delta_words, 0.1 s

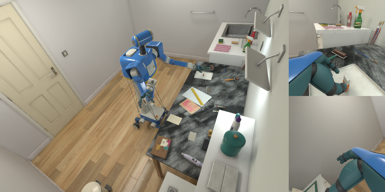R -142 942 841, 22 29 -93, -97 10 -20, 96, tips 15 -12 123, 21 106 124, 4 106 125. L 578 1377 1725, 58 73 -36, -53 0 -85, 19, tips 15 -23 124, 15 -71 125, 6 -43 73. Base. Camera 2217, -12 70 70, 99 17 0

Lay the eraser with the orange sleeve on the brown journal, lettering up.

R right 0 L right 16 down 19 near 7 tipaway 0 open 2t500501500i500499500m500500501 B500500500
